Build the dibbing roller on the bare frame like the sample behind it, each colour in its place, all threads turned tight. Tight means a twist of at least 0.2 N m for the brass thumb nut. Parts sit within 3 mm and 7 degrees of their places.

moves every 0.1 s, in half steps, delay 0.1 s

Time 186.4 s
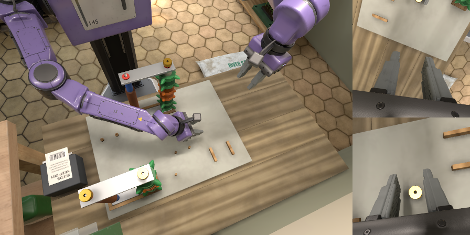C566 R531677316566571525535500406036e417623330 L558620330489599493443499582035e557584415

L515622445494450505500
L516630447493450504500
L515634448493450504500
L515634448491450502500
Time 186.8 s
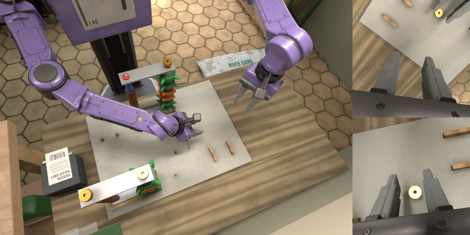C566 R531677316566571525535500406036e417623330 L561639320489599488422499563035e558593410

L515636448491450502500e497576476
L515634448491452502500
L515628451491454502500
L513616455490458501500
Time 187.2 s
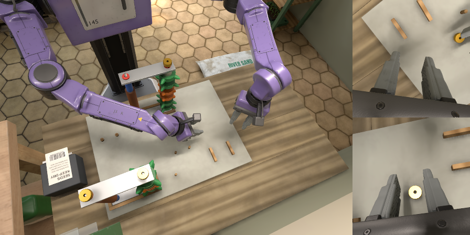C566 R531677316566571525535500406036e417623330 L563660312491598481408499538035e557605405

L511592465492466500500
L508564476494476500500
L505534487
hold
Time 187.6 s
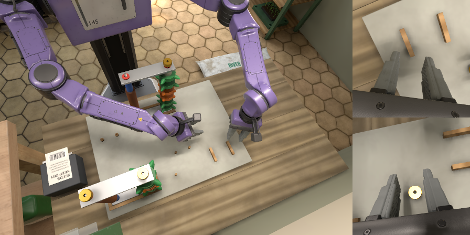C566 R531678316566571525535500406036e417623330 L565677305495597476402499518035e554613401

hold
L500502500
hold
hold
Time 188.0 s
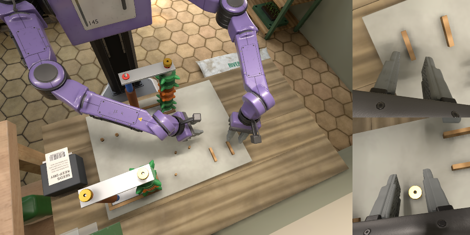C566 R531677316566571525535500406036e417623330 L565679305496597475401500516035e554614400

R487498498500502500500 L488500505501500499500
R472494493500504500500 L471500510506500497500
R444484489499510499500 L440500520511500498500
R417476487500512497500 L411500528519500496500
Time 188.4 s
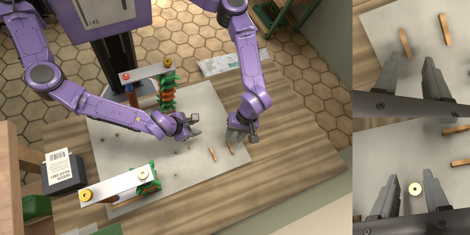C566 R529677316566571524534500406036e415622329 L563679305496597476401500516035e554614401

R392470486500516497500 L385502535524500497500
R376466484503518497500 L371502537526500495500
R368464484503520497500 L370504539526500495500
R366462482503520497500 L381502536524500497500
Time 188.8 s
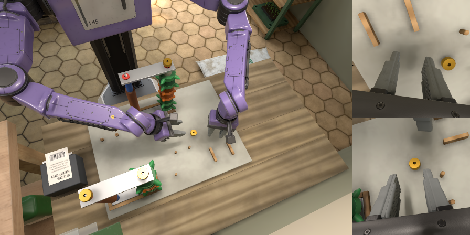C566 R511672313570570517524500403036e396618322 L544679311499599489401500516035e554611400

R366462482500520497500 L407502529520500498500
R366464482500520497500 L435500522513500499500
R366462482500520497500 L464500511507500499500
R366464482503520497500 L484500506
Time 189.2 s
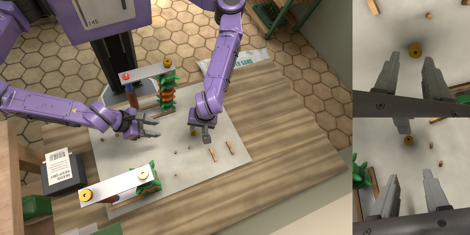C566 R489666310573568509512499401036e371612322 L529680315500600499401500516035e550609396

R368464484503520497500
R368464481500520497500
R368464481500520497500
R366464479500520497500
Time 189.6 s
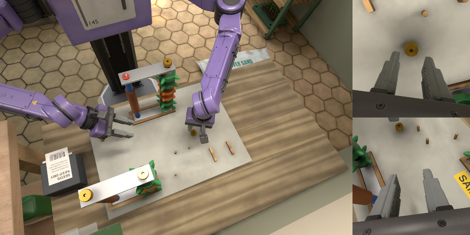C566 R467660307575566500500500400036e349609330 L528680316500600500401500516035e550609395

R365464481501520499500
R365464481501520499500
R373466481500518497500
R386470483500516497500
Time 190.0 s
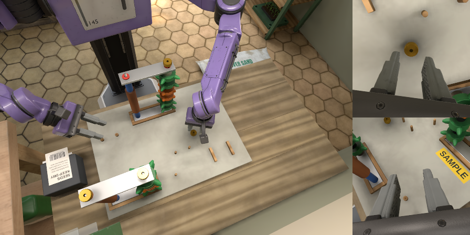C566 R445654303575565491489500401036e331609344 L528680316500600500401500516035e550609395

R411478487499512499500
R438484492500508500500
R466492493
hold
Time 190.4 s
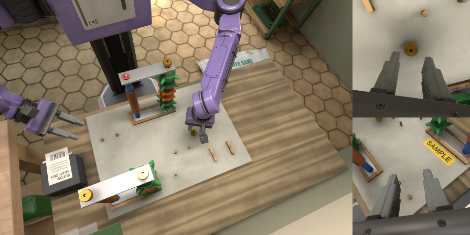C566 R430650301575564486482500402036e321610357 L528680316500600500401500516035e550609395

R496500498
hold
hold
L500506500
L500516500
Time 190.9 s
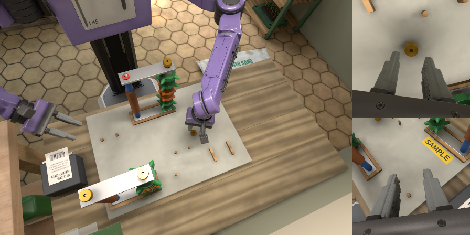C566 R429650301575564486481500402036e320611358 L528680316500600500401500516035e550609395

L501534501
L501548501
L500556500
L500556500
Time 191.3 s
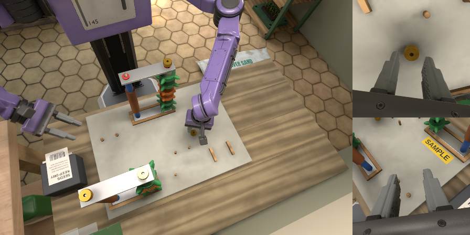C566 R429650301575564486481500402036e320611358 L528685316500600500401500516035e549611395

L500548500
L501534501
L500518500
L500508500
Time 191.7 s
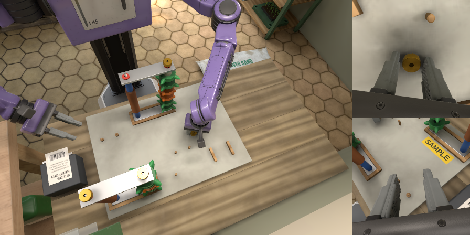C566 R429650301575564486481500402036e320611358 L528693316500600500401500516035e548615394

hold
hold
hold
L500500500501500501465
hold
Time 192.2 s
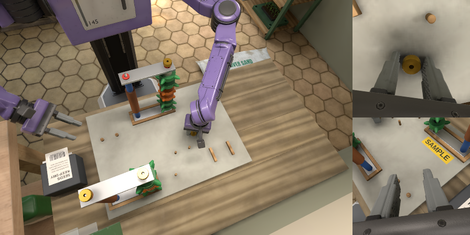C566 R429650301575564486481500402036e320611358 L528694316500600500401500516035e548616394

hold
L500498500500500500500
L500488500
L499472501
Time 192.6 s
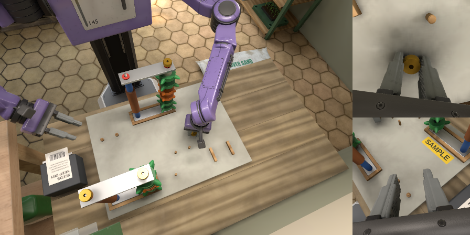C566 R429650301575564486481500402036e320611358 L528694316500600501401500516026e548616394

L491446502500492500500
L481420504500484500500
L466396504500474500500
L452382507500464500500e501452501
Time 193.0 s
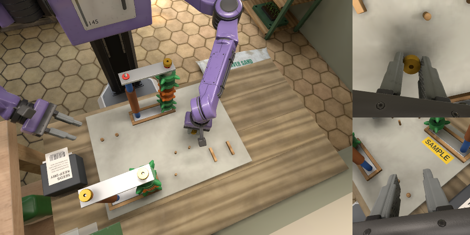C566 R429650301575564486481500402036e320611358 L527687316500600500401500513026e549612395

L442378508500458500500
L439378508500454500500
L439380508500454500500
L437380509503452500500
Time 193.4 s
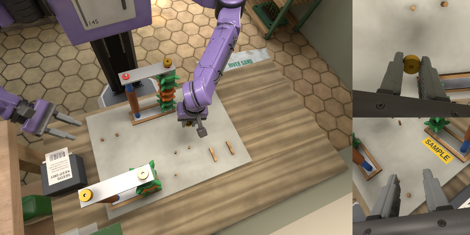C566 R429650301575564486481500402036e320611358 L519667317500600500400500490026e549604395

L437380509503452500500
L437382509501452501500
L436386510500452500500
L433390513500452500500
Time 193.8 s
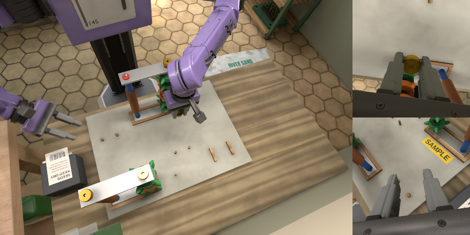C566 R429650301575564486481500402036e320611358 L508647318500600500407500463026e546594393

L431394517500454500500
L427398521500454500500
L424404527500454500500
L418412532500452500500
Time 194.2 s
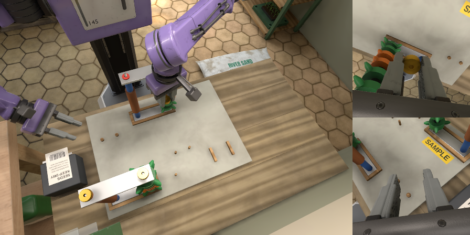C566 R429650301575564486481500402036e320611358 L497629321500600500420500440026e540586392

L411420539501452501500
L408428545501452501500
L408440547501456501500
L413452548501460499500
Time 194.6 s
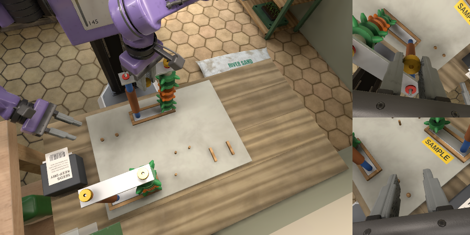C566 R429650301575564486481500402036e320611358 L483615326500600500440500420026e534579391

L431466540500470500500
L452478531500478500500
L474490516
hold
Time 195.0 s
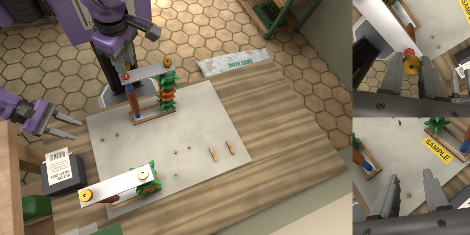C566 R429650301575564486481500402036e320611358 L470608333500600500457500410026e529575389

L497498503
hold
hold
L501518501
L503534503
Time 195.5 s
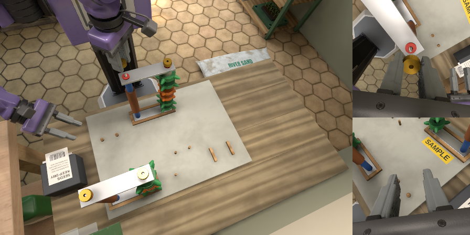C566 R429650301575564486481500402036e320611358 L469608334500600500459500409026e528575389

L503542503
L503538500
L500528500
L500522500
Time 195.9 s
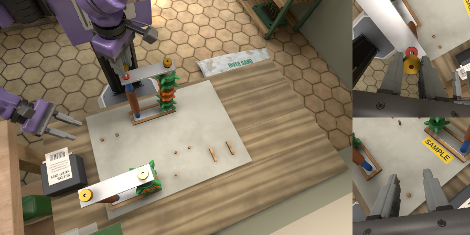C566 R429650301575564486481500402036e320611358 L469613334500600500459500409026e530578388

L499518501
L500516500
L500516500
L500514500500506500500
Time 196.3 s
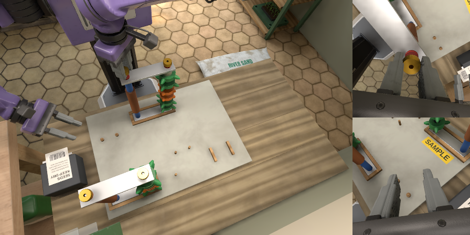C566 R429650301575564486481500402036e320611358 L469617334500600500459500409026e531580388

L500508500500542500500
L500504500500584500500
L501502501500616500500
L501502501500628500500e498492504
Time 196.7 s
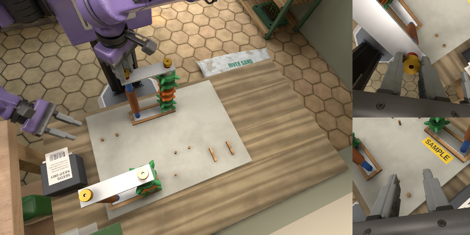C566 R429650301575564486481500402036e320611358 L469619334500600500442500418026e531580388

L500502500500632500500
L500502500500634500500
L500502500500634500500
L500502500500634500500
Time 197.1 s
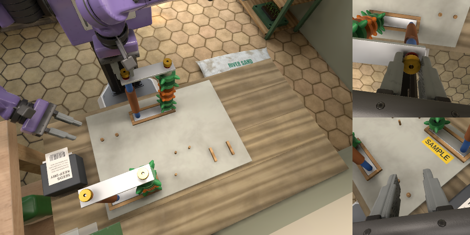C566 R429650301575564486481500402036e320611358 L469619334500600500402500479026e531579389

L500502500501634501500
L500502500501634501500
L500502500501634501500
L500502500500634500500
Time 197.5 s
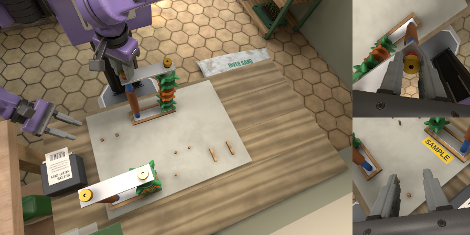C566 R429650301575564486481500402036e320611358 L469619334500600500415500553026e530576390

L500502500500634500500
L500502500500634500500
L500502500501632501500
L500502500501632501500
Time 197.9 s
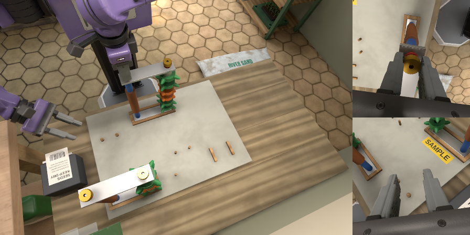C566 R429650301575564486481500402036e320611358 L469619334500600500476500597026e530575391

L500502500500634500500
L500502500500634500500
L500502500500634500500
L500502500500634500500
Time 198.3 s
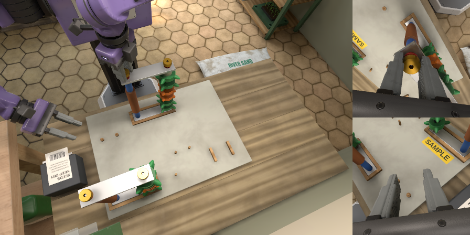C566 R429650301575564486481500402036e320611358 L469619334500600500550500587026e530573392

L500502500500634500500
L500502500500626500500
L500502500500590500500
L500502500500550500500
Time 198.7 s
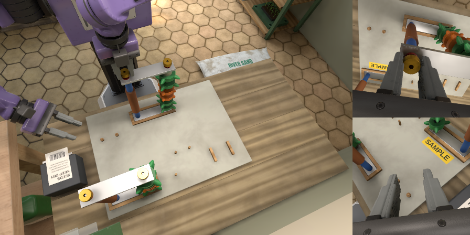C566 R429650301575564486481500402036e320611358 L469619334500600500596500529026e529572392

hold
hold
hold
hold
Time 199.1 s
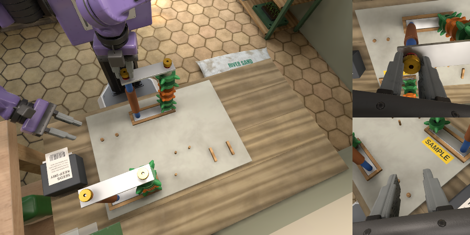C566 R429650301575564486481500402036e320611358 L469619334500600500600500507026e529572392

L500502500500454500510
L500502500500408500500
L500502500500372500500e505512493
L500500500500360500500
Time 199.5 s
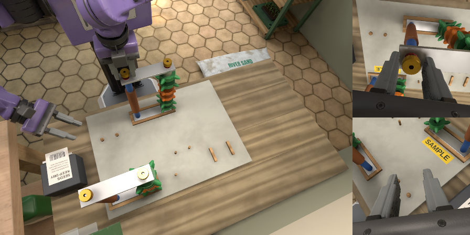C566 R429650301575564486481500402036e320611358 L469619334500600500593500535036e529572392

L501500501500358500500
L501500501500358500500
L501500501500358500500
L500500500500358500500
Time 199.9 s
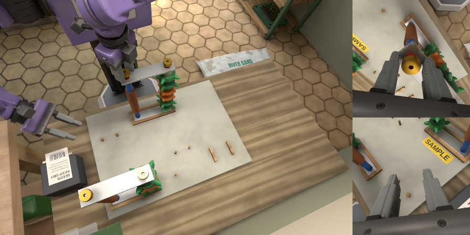C566 R429650301575564486481500402036e320611358 L469619334500600500539500592036e530574391

L500498500500358500500
L500498500500356500500
L500500500500356500500
L500500500500356500500
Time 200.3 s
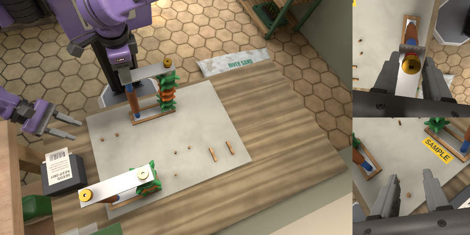C566 R429650301575564486481500402036e320611358 L469619334500600500459500591036e530575391

L500500500500358500500
L500500500500358500500e503516492
L500500500500358500500
L501500501500358500500
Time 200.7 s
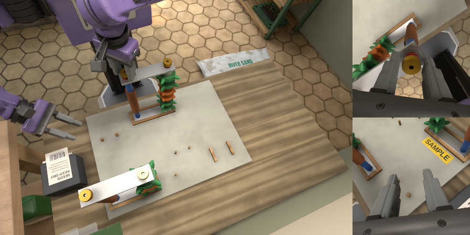C566 R429650301575564486481500402036e320611358 L469619334500600500405500533036e531577390

L500500500501358499500
L500500500501358499500
L500500500501358499500
L500500500500358500500
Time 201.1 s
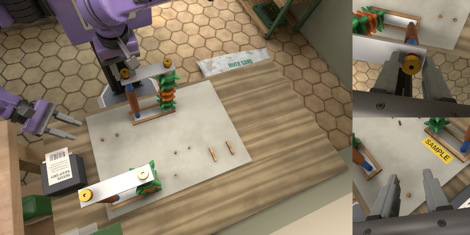C566 R429650301575564486481500402036e320611358 L469619334500600501412500453036e531579389

L501500501500358500500
L501500501500358500500
L500500500500358500500e500524489
L500500500501356499500
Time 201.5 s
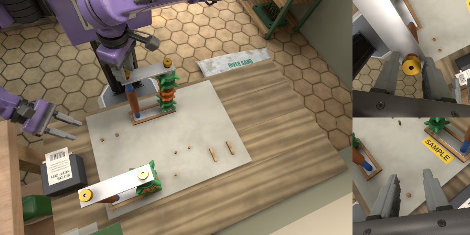C566 R429650301575564486481500402036e320611358 L469619334500600500473500404036e532582388

L500502500501356499500
L500500500501358499500
L499500501500358500500
L499500501500366500500
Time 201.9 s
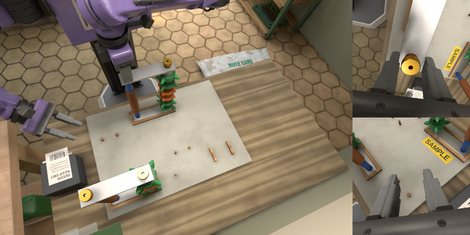C566 R429650301575564486481500402036e320611358 L469619334500600501552500415036e532586386

L500500500500402500500
hold
hold
hold
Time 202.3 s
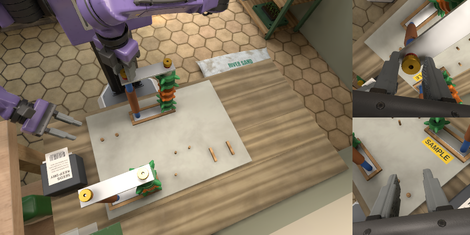C566 R429650301575564486481500402036e320611358 L469619334500600500588500452036e532589385

hold
hold
L501500501500544500464
L501500501500590500500
L501500501500626500500
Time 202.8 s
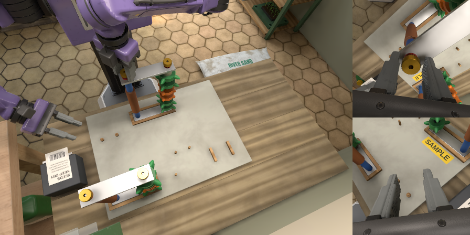C566 R429650301575564486481500402036e320611358 L469619334500600500586500449027e532588385

L501500501500638500500
L501500501500640500500
L501500501499640501500
L501500501499642501500
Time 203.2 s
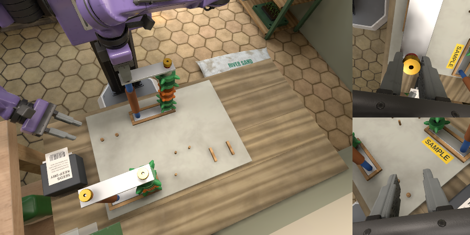C566 R429650301575564486481500402036e320611358 L469619334500600501529501404026e532585386

L501500501499642501500
L501500501500642500500
L501500501500640500500
L501500501500640500500
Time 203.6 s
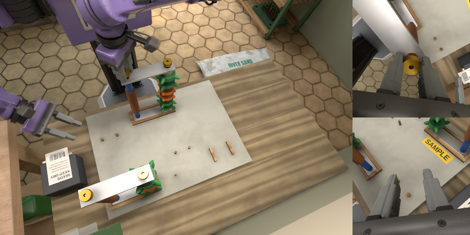C566 R429650301575564486481500402036e320611358 L469619334500600500451500413026e532581388

L501500501499640501500
L501500501499642501500
L500500500499642501500
L500500500500642500500
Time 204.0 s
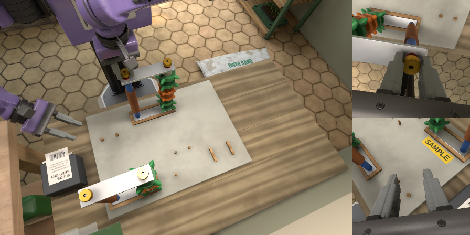C566 R429650301575564486481500402036e320611358 L469619335500600500403500475026e531578389

L500500500500642500500
L500500500501642501500
L501500501501640501500
L501500501501640501500
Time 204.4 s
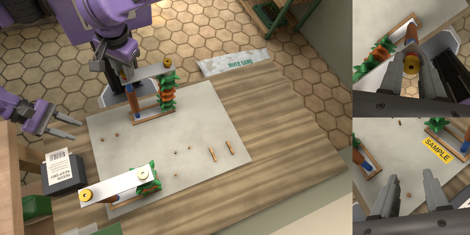C566 R429650301575564486481500402036e320611358 L469619334501600500416500554026e530576390

L501500501501640501500
L501500501501642501500
L501500501501642501500
L501500501501642501500
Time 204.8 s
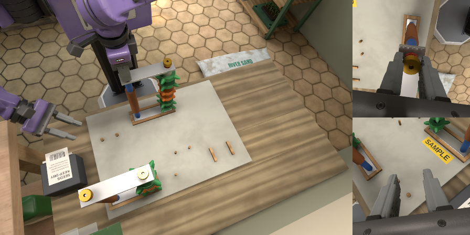C566 R429650301575564486481500402036e320611358 L469619334500600500480500598026e530574391

L500500503501640501500
L501500501500640500500
L501500501500642500500
L500500500500642500500
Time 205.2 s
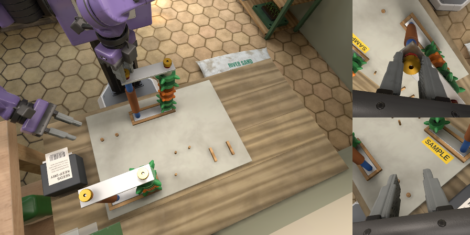C566 R429650301575564486481500402036e320611358 L469619334500600500557500582026e530573392

L500500500500634500500
L501500501500596500500
L501500501500554500500
hold
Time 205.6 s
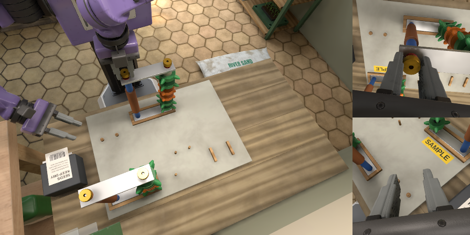C566 R429650301575564486481500402036e320611358 L469619334500600500598500521026e529572392

hold
hold
hold
L501500501500454500510e502508496
